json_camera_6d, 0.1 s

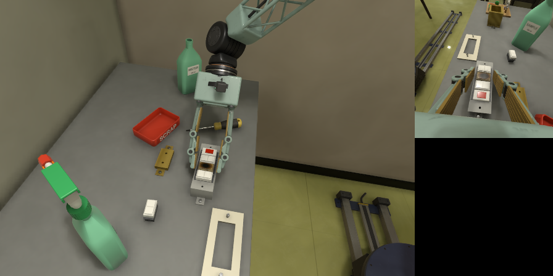R -1 66 691, -16 99 5, -98 -16 8, 60. Base. Camera 631, 5 -67 -74
{"arm": {"position": [-0.001, 0.066, 0.691], "rotation": [-0.084, 0.036, -0.996, -0.984, -0.159, 0.078], "gripper": 0.060}, "base": [0.000, 0.000, 0.000]}

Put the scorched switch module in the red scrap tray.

{"arm": {"position": [-0.001, 0.066, 0.691], "rotation": [-0.084, 0.038, -0.996, -0.984, -0.160, 0.077], "gripper": 0.020}, "base": [0.000, 0.000, 0.000]}
